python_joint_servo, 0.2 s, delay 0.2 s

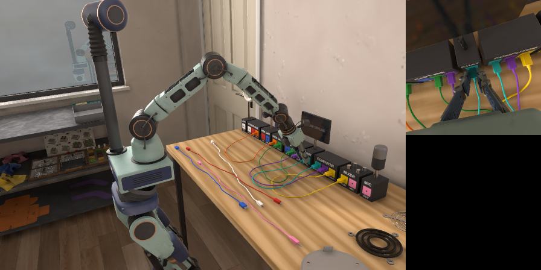R joints 23 48 5 87 20 17 -38, 702 -188 54, 51 -1 -86, -1 -100 0, 18. Torso joints 388. Base. Camera -215 -1141 685, 37 85 -36, 90 -42 -6
arm.servo_j([0.399, 0.839, 0.090, 1.517, 0.355, 0.303, -0.659])
arm.gripper.move(0.018)
torso.move(0.388)
base.move(0.000, 0.000, 0.000)

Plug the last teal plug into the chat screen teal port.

arm.servo_j([0.404, 0.837, 0.095, 1.524, 0.356, 0.302, -0.663])
arm.gripper.move(0.029)
